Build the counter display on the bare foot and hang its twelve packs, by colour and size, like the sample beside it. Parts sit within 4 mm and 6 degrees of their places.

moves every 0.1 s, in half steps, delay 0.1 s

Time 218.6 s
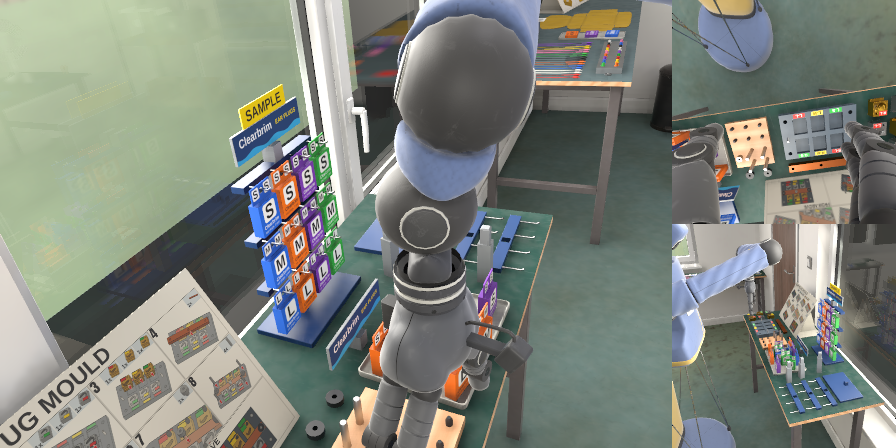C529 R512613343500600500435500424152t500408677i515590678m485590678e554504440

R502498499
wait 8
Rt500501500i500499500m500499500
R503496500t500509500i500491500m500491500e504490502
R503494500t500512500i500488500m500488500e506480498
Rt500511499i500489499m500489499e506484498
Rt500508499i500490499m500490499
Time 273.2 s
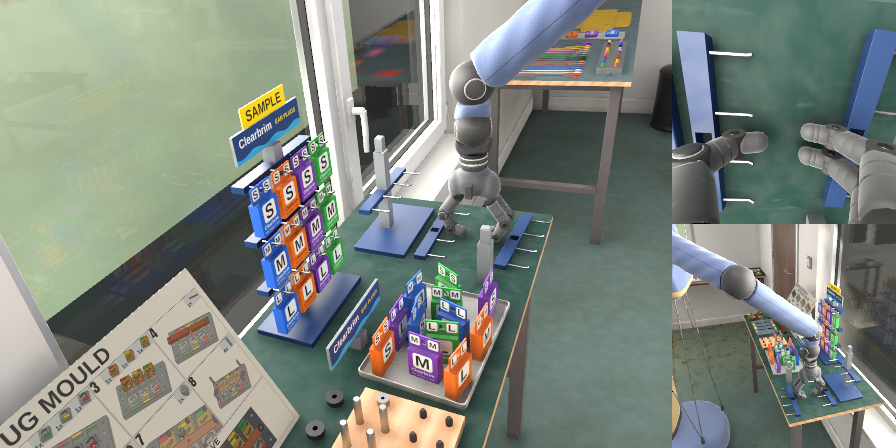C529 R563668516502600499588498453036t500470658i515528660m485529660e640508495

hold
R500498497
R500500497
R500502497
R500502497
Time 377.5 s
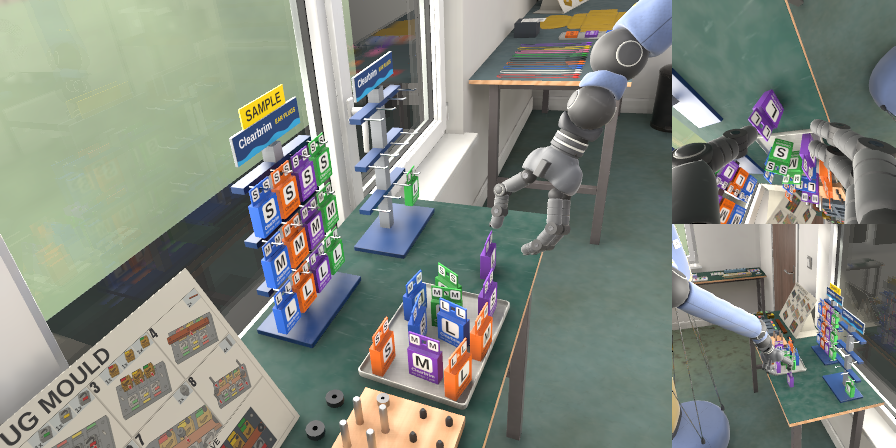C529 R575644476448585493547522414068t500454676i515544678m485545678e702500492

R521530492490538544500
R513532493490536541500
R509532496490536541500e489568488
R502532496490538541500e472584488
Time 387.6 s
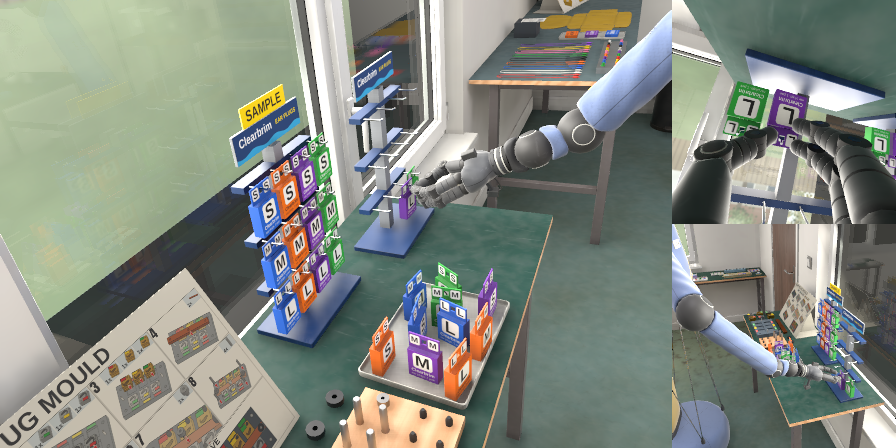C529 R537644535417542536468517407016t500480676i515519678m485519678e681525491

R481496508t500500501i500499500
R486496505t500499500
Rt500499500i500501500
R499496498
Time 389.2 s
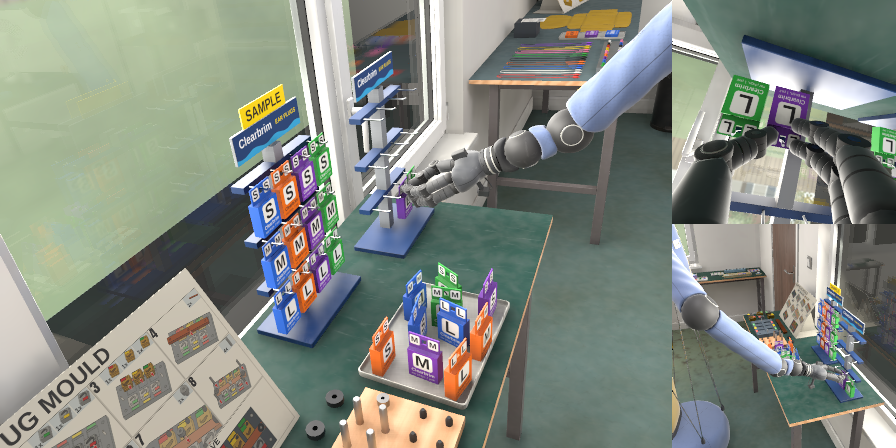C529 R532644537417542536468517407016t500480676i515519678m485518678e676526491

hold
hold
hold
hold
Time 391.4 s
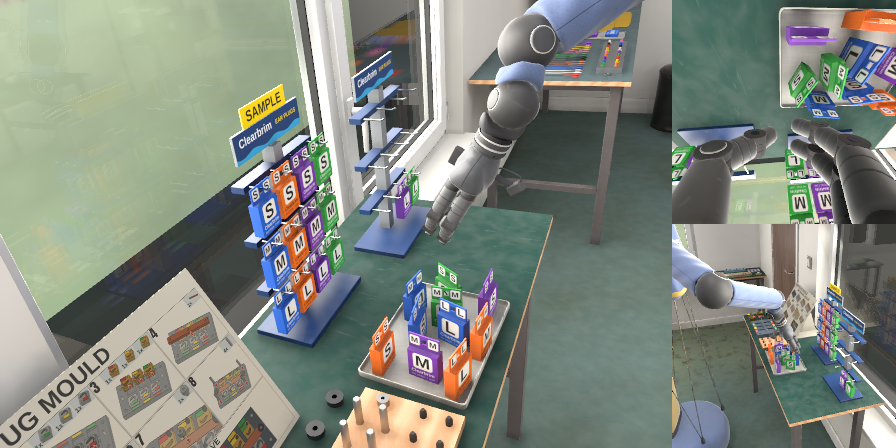C529 R538631467462591515445491417017t500479676i515519678m485519678e664509497

R489494397475514472500
R488500395475512472500
R488504398475512472500
R489510407477512475500e413516482
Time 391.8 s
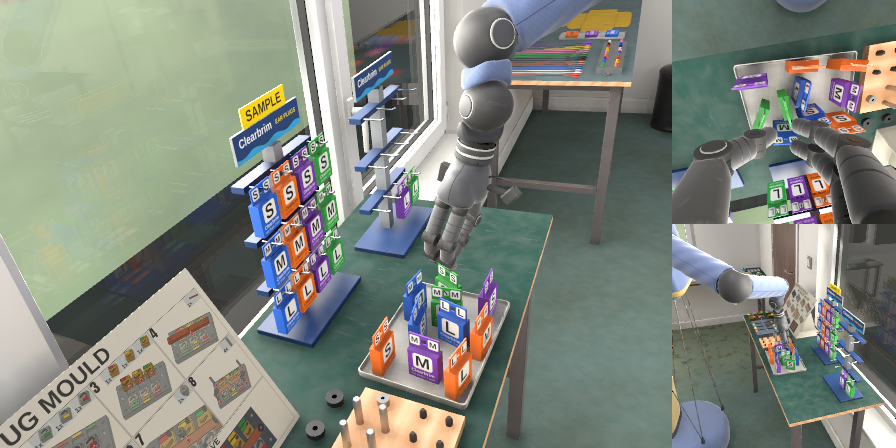C529 R536631445481598501435488425017t500479676i515519678m485519678e643511495

R493524436484508482500e442520485
R497536468491502491500e472522488
R501526487
R502506496499500498500
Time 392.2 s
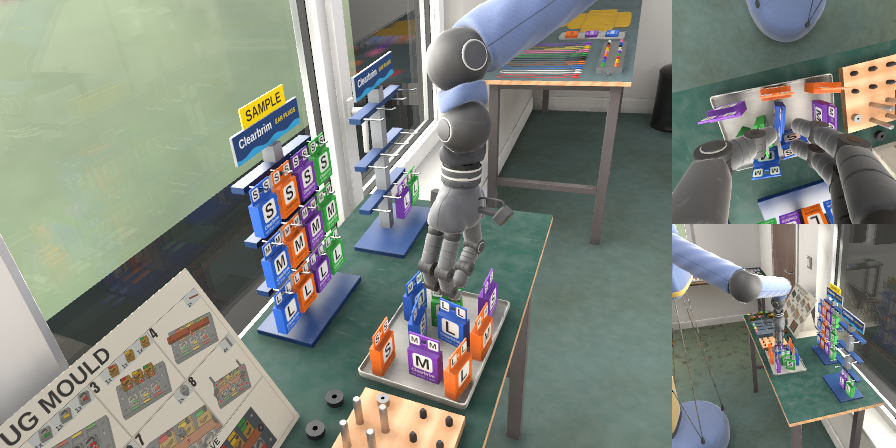C529 R535637433491599491430488429017t500479676i515519678m485519678e630515492

hold
hold
hold
hold
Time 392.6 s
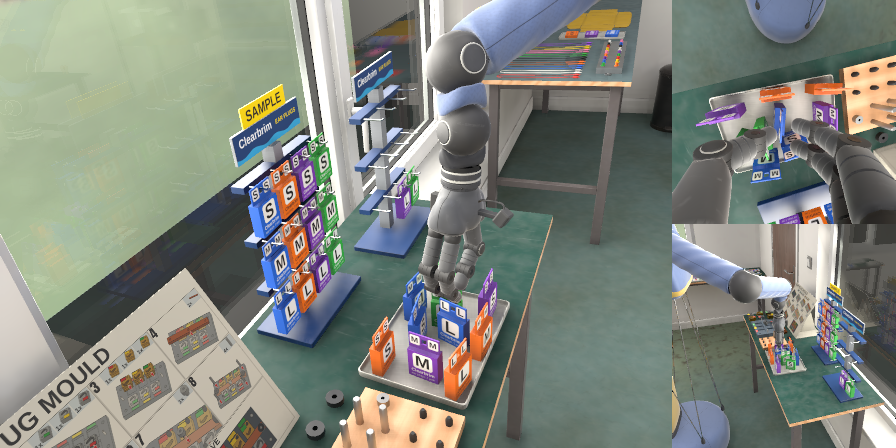C529 R535637433492599491430488429017t500479676i515519678m485519678e629515491

hold
R504518495
R506538491
R504544492501498502500
R500536497
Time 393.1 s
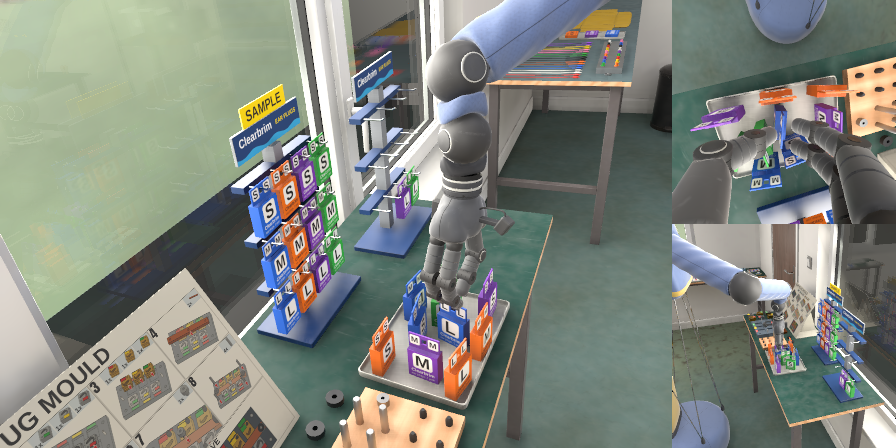C529 R536642433492599491430488429017t500479676i515519678m485519678e629518490

R500518497
R500502497
hold
Rt500504500i500496500m500497500
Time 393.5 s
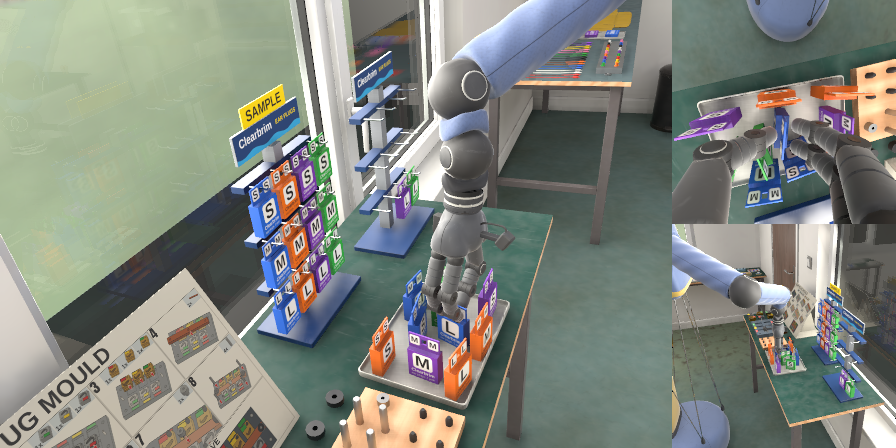C529 R536647433492599491431488429017t500479676i515519678m485519678e630521490

Ri500495500m500496500
Rt500505500i500495500
Rt500505500i500495500m500496500
Rt500504500i500495500m500496500
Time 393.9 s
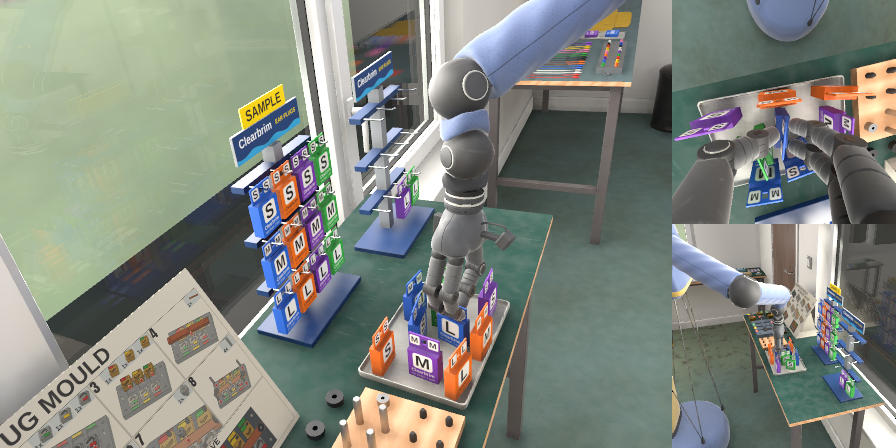C529 R536647433491599491431488429009t500483676i515515678m485516678e630521490

Rt500505500i500495500m500496500
Rt500505500i500495500m500496500
R500498497i500496500m500496500
Rt500501499i500498499m500499500
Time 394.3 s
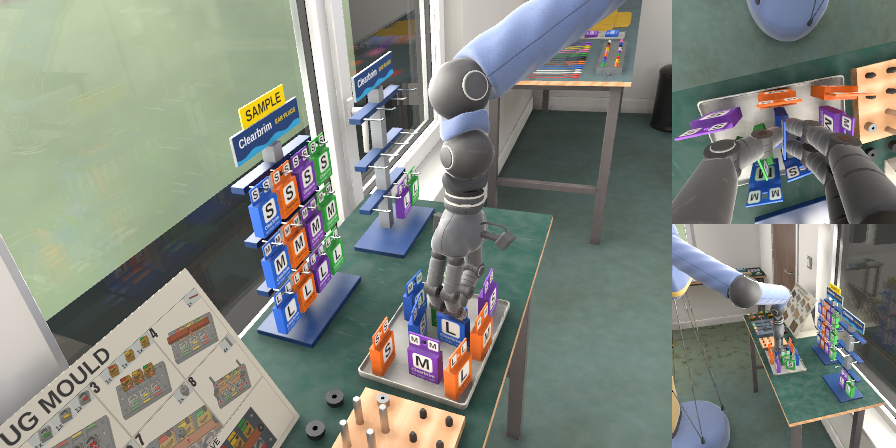C529 R536647433491599491431488429000t500488677i515510678m485512678e630521490

Rt500504498i500496498m500497499
Rt500507496i500494497m500495497
hold
R500492497t500508497m500495498
R500468497
R500440497
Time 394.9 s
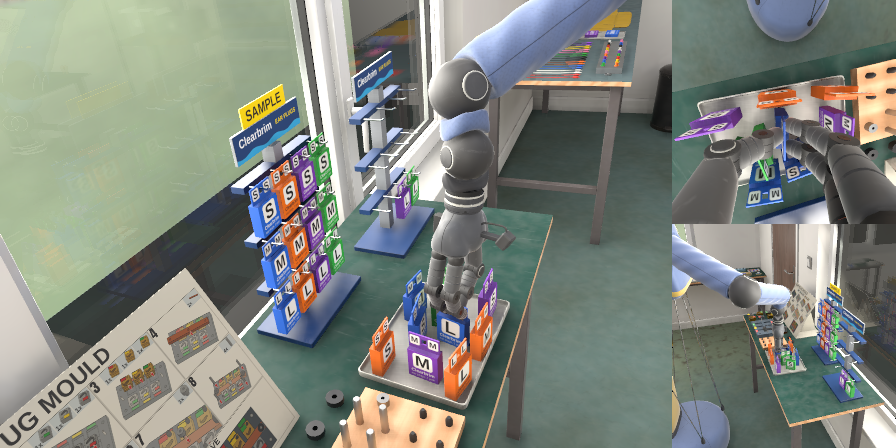C529 R536647433491599491431488429000t500489676i515509678m485511677e630521490

R500418497i500494498e502456513
R500410497e503450515
R500420497e503460510
R500440497e503470508
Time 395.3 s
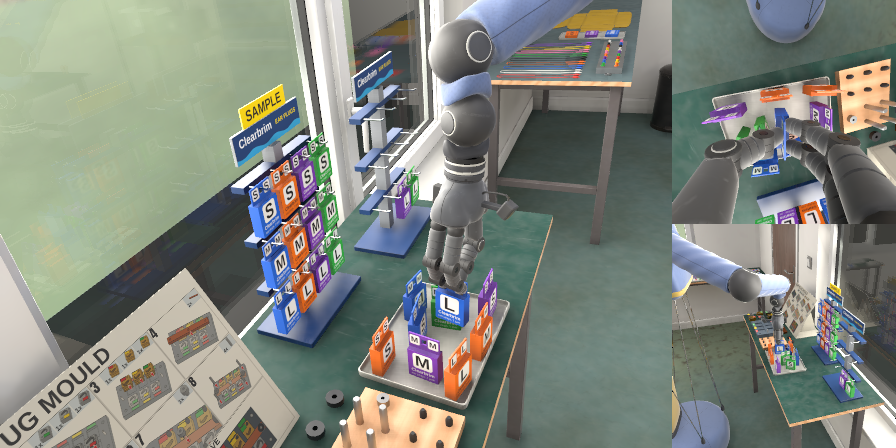C529 R536631433491599492431488429000t500489676i515509678m485512678e631512492

R500468497
hold
hold
hold
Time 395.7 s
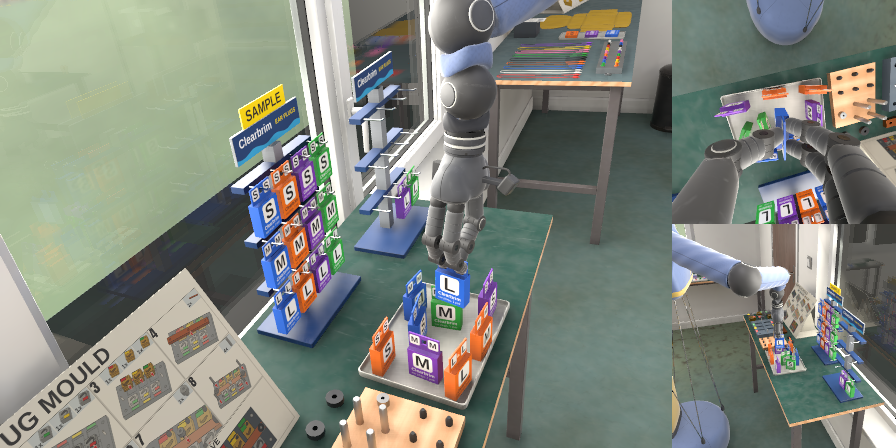C529 R536623433491599491431488429000t500489676i515509678m485512678e631508493

R500496497
R507492510500490500500
R518484532500470500500
R528480549500452500500
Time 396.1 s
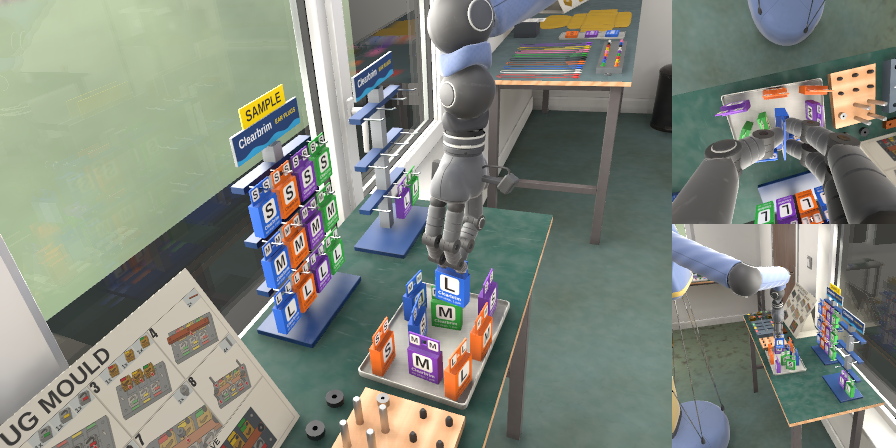C529 R536623434492599491433488427000t500489676i515509678m485512678e632508494

R532480558502444499500
R532484561502442499500
R532492561500442500500e531470509
R533502560500442500500
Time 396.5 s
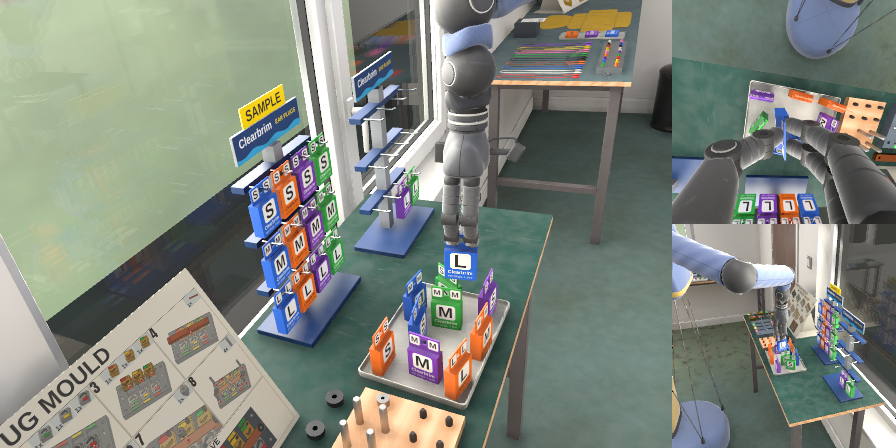C529 R543619446496599489467488406000t500489676i515509678m485512678e640502496

R532506561503442500500
R532516558503442500500
R532520558502442499500
R531526557502442499500
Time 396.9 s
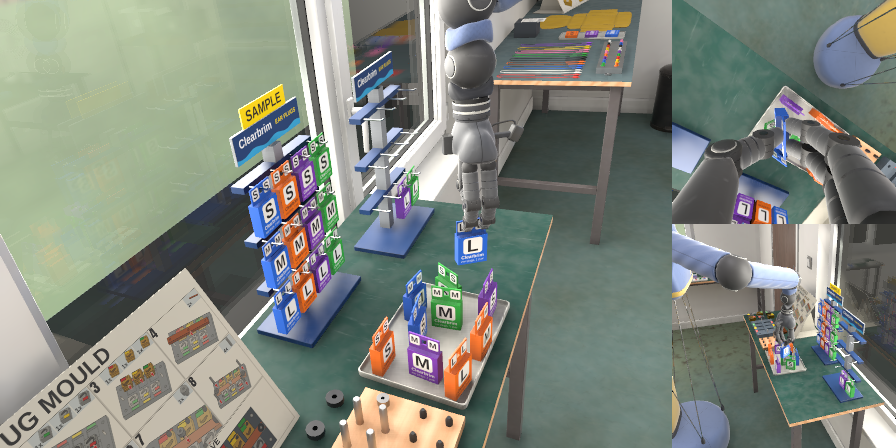C529 R550622460501599488510488401000t500489676i515509678m485512678e645498498

R529532553503442500500
R528538549503442500500e500498500
R527542547503442500500e494502499
R526544546503442500500e492506499
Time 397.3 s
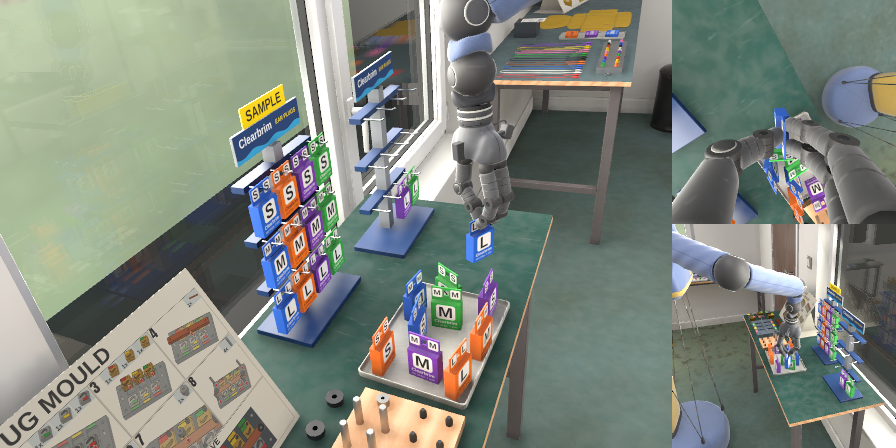C529 R557629473506599490551488415000t500489676i515509678m485512678e647497498

R527548544501442502500e492508499
R521550536501452502500e493514497
R512552521503472500500
R507546507502488499500
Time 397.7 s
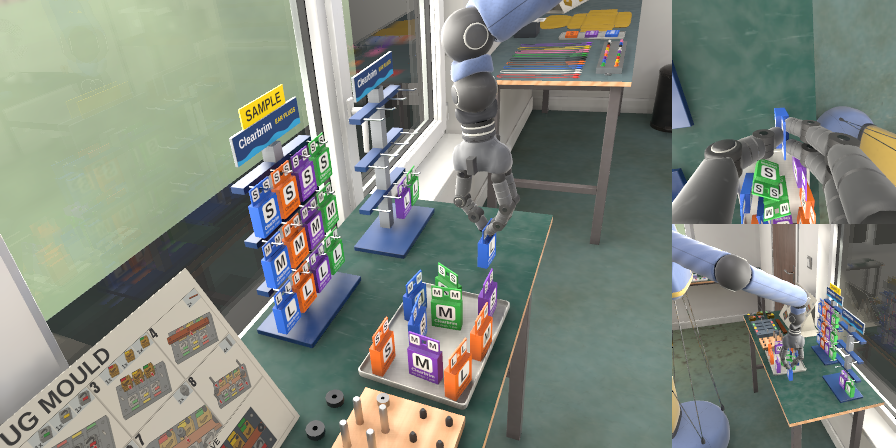C529 R562640483509599493581488443000t500489676i515509678m485512678e645498498

R503532500
R500518497501498502500
R499504496
R500500497
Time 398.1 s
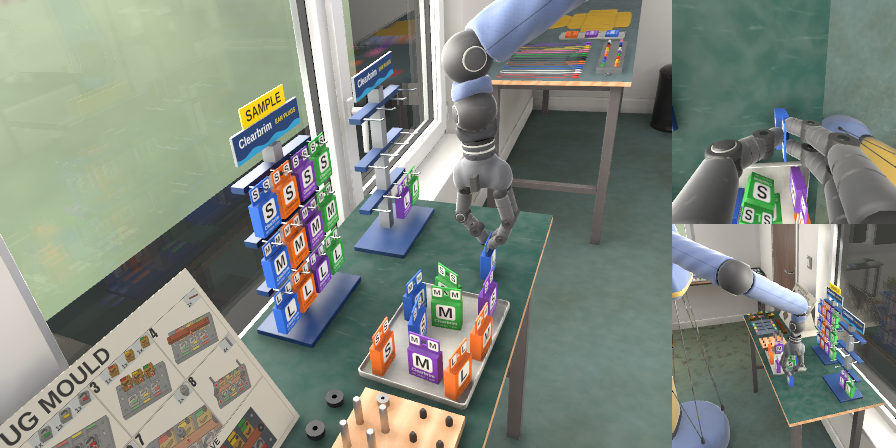C529 R563648484510599494584488448000t500490676i515509678m485512678e643502497

hold
Ri500493497
R500498497
hold
R500498497
hold
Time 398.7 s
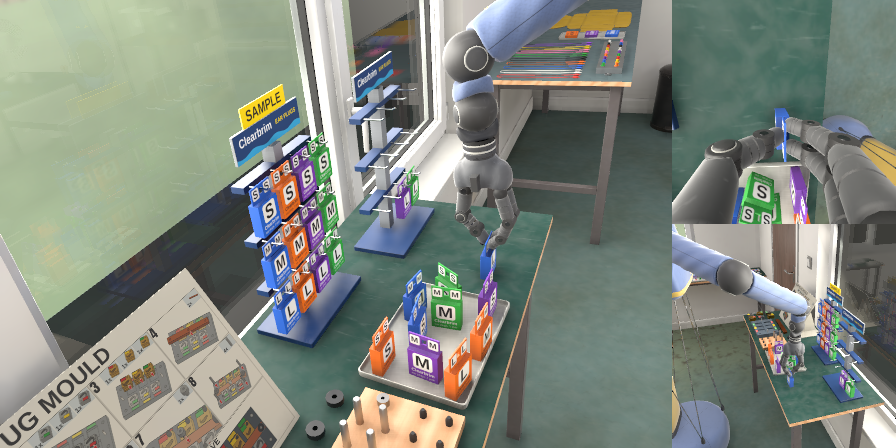C529 R563648484510599494585489448000t500489676i515510679m485512678e644502497

Rt500504498i500495498m500497499
Rt500501500i500499500m500499500
Rt500499500i500501500m500501500
Rt500497500i500503500m500503500
Rt500496500i500504500m500504500
Rt500494500i500507500m500505500
Rt500495500i500505500m500503500
Rm500501500
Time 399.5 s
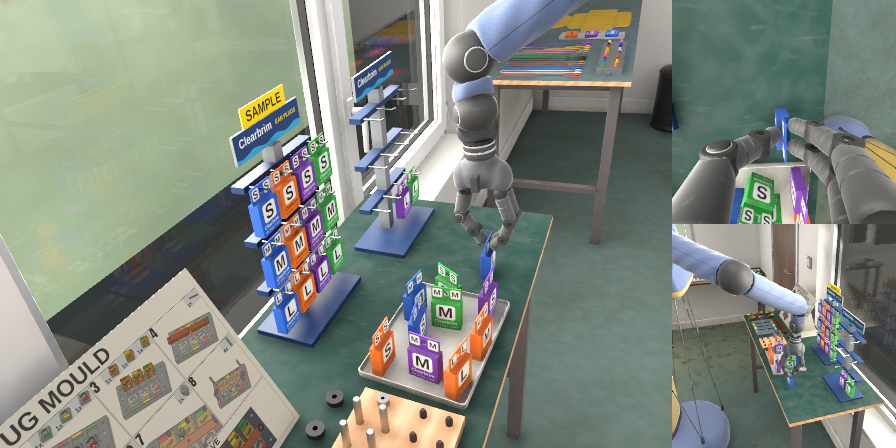C529 R563649484510599494585489448009t500484676i515515679m485517678e644503497

hold
Rt500499500
R500486497t500493500i500507499m500506500
R504462495499504506500t500485500i500515499m500515500
R511452492497512512500t500478500i500521500m500521500e556474509
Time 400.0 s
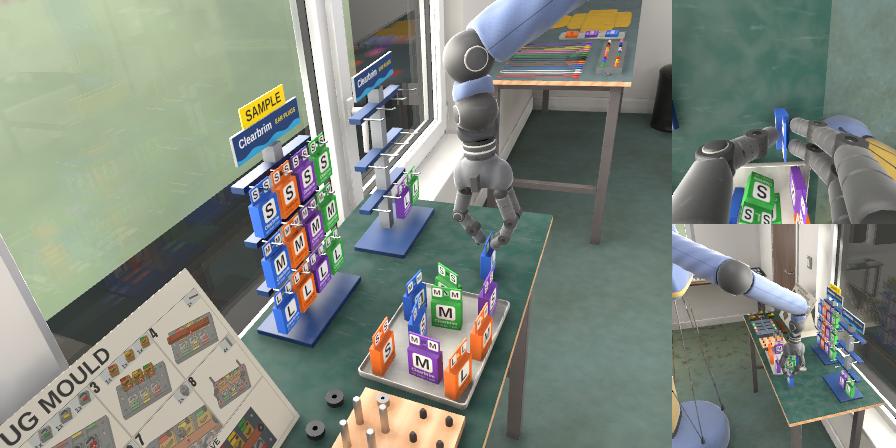C529 R563648484510599494585489448015t500480676i515518678m485518678e644502497

R526470488495522524500t500479500i500522500m500522500e602480508
R534488483493530535500t500486500e643502500
R539496482490536541500i500508500e661512490
R539502482490538544500
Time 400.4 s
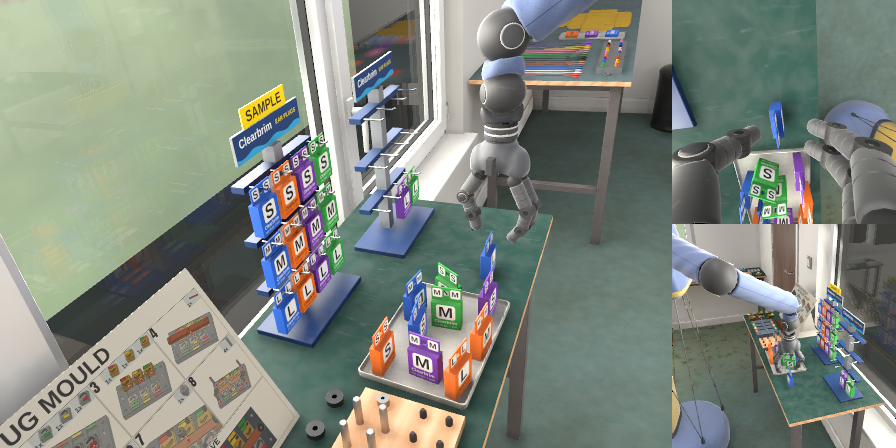C529 R567641482492599491577500436062t500457677i515542678m485541678e665498498

R535504480491538546500
R534508478491538546500
R530514481490540547500
R528520485490540547500
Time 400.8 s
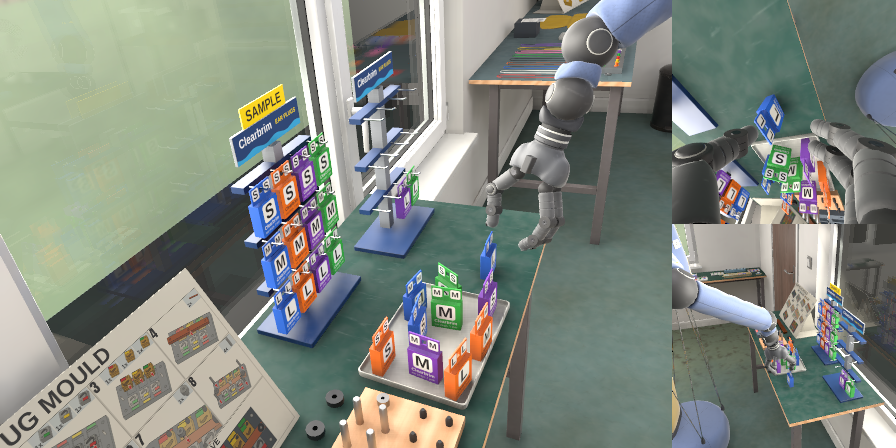C529 R573643478460591492553516417067t500454677i515544678m485544678e697501494

R527524486492538547500
R523530488492538547500
R516532491491538546500
R510534493493538545500e492568486
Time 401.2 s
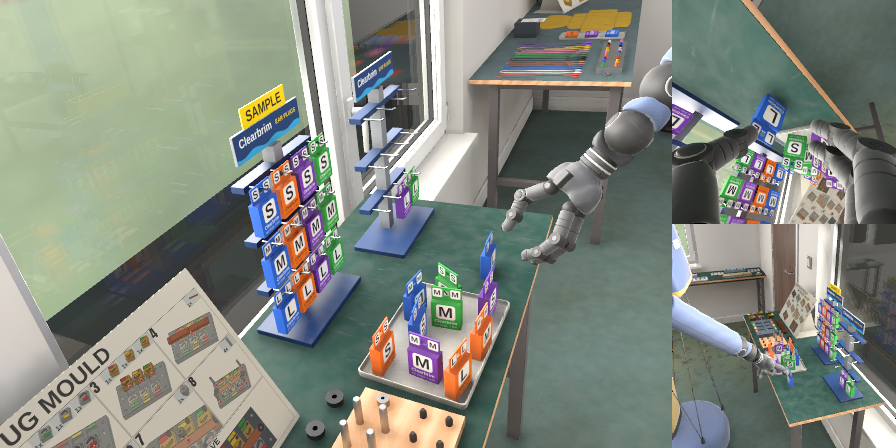C529 R578648475431573502520522405067t500454677i515544678m485544678e713507487

R503536493494540546500
R495538496494540546500
R492538499494540546500
R490536500492540547500
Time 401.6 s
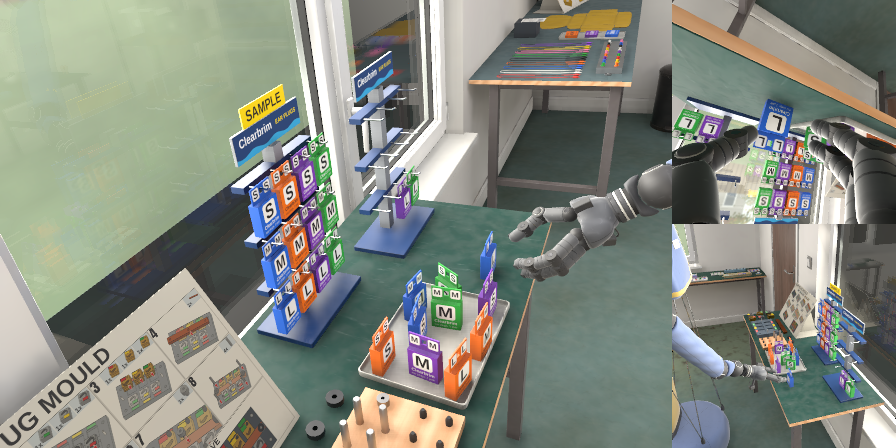C529 R578655475415549520486516402067t500454677i515544678m485544678e709524484

R489534498493538542500
R490530497496532535500
R495518496499522523500
R499506496
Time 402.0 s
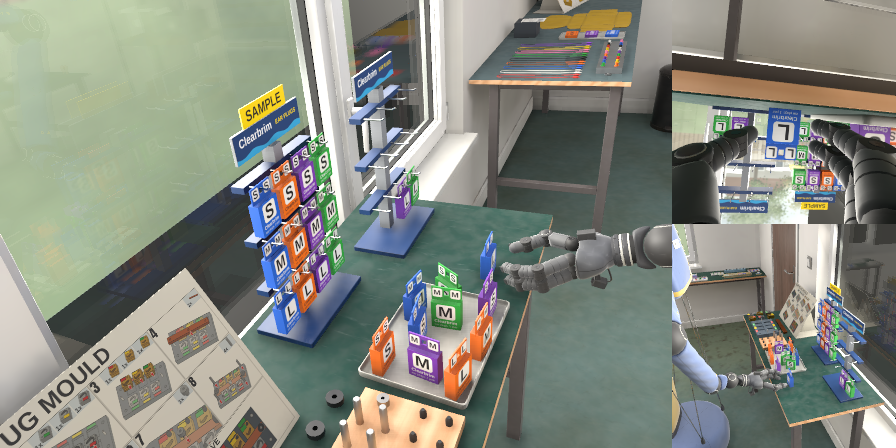C529 R575661477412525540459502409067t500454677i515544678m485544678e700550474

hold
hold
hold
hold
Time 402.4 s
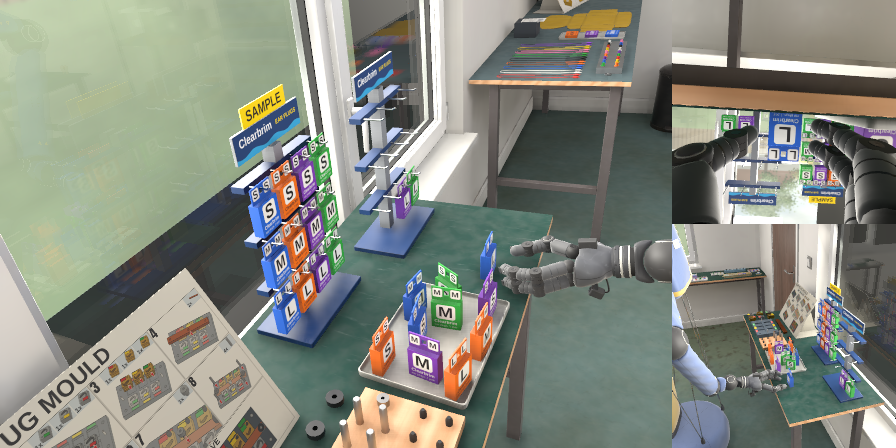C529 R575662477413521544455501411067t500454677i515544678m485544678e699554472

hold
R480498507498498501500
R462500515498494501500e474498509
R456500517e471498511
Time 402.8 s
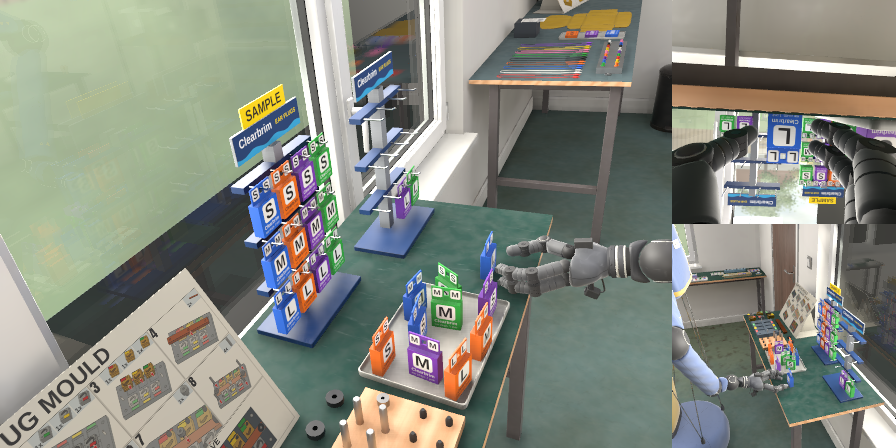C529 R572662478412521543456500410067t500454677i515544678m485544678e698555472

R463498514
R480498507
R494494502
hold
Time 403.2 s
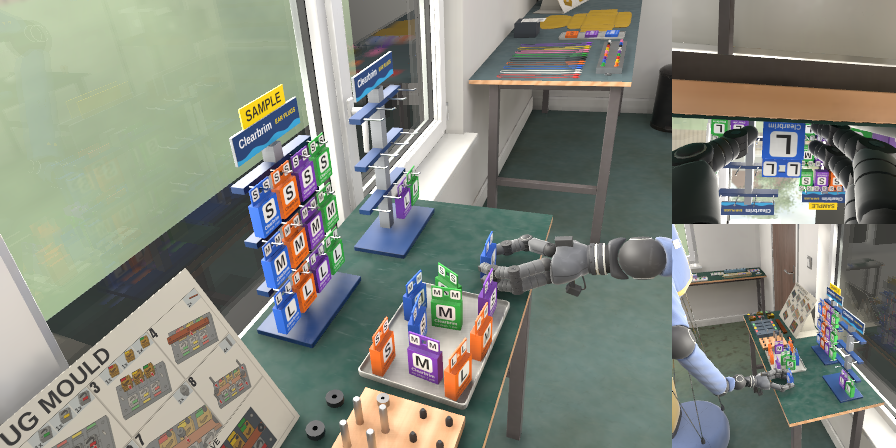C529 R565663481412521542457500410067t500454677i515544678m485544678e693555473

Rt500504500i500496500m500496500
Rt500505500i500495500m500495500
Rt500505500i500495500m500495500
Rt500505500i500495500m500495500
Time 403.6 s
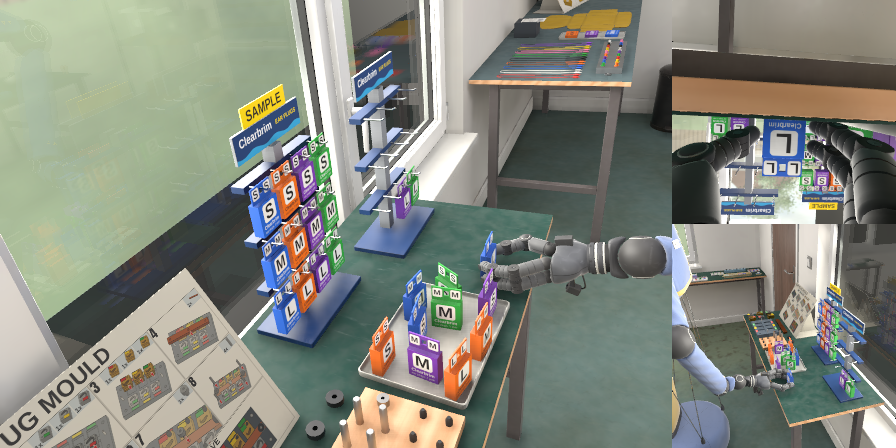C529 R565663481412521542457500410060t500458677i515541678m485541678e693555474

Rt500505500i500495500m500495500
Rt500505500i500495500m500495500
Rt500505500i500495500m500495500
Rt500501500i500499500m500499500
Rt500504499i500497499m500498499
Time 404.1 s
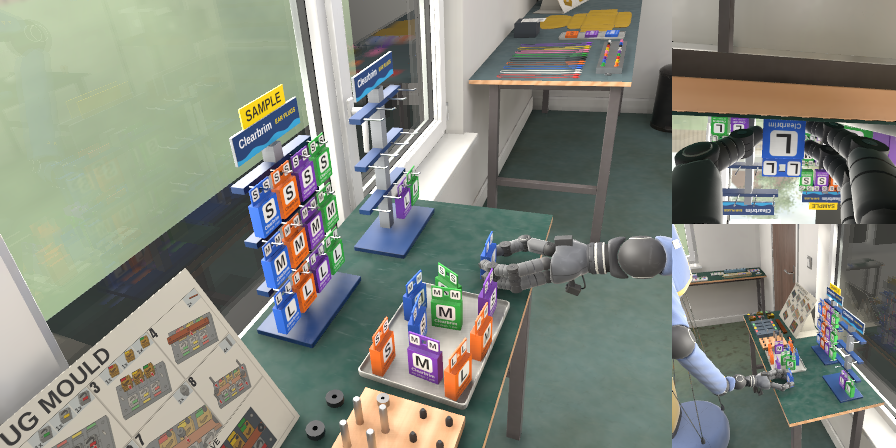C529 R565663481412521542457500410051t500462677i515536678m485536678e693555474

Rt500507498i500495499m500495499
R497494500t500509498i500494499m500494499
R485480506499500496500i500493499m500494499
R466466517496500491500m500494499
R440464533493502483500
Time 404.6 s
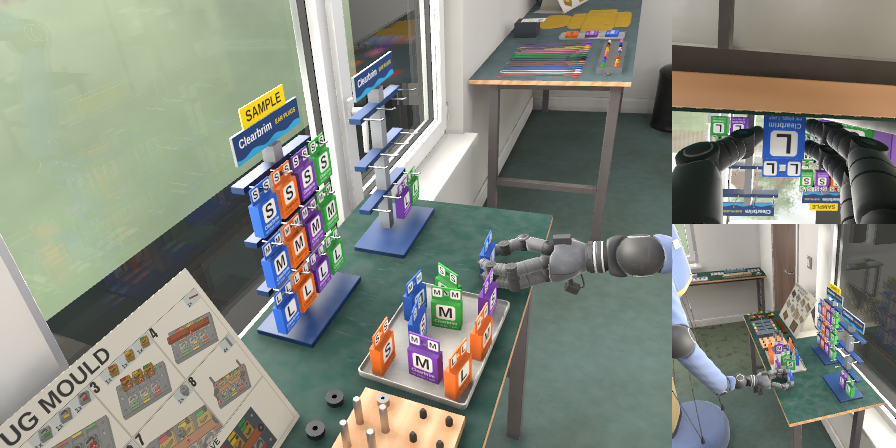C529 R564661481412522542457500410049t500464676i515535678m485536678e693553475

R422472546490502475500e476442539
R415476549488500474500e465440540
R414476552487500475500e463446537
R415474549486502473500e462450533
